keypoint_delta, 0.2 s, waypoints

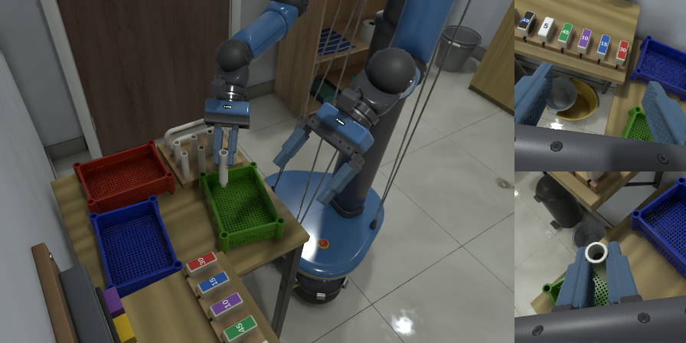R -34 592 605, -5 65 -76, -100 0 6, 18. L 106 480 455, -59 64 -49, -64 0 77, 94. Base. Camera 1582, 5 72 70, 100 -6 0

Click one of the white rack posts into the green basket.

R499493457493500503528500498 L500500500 B500500500
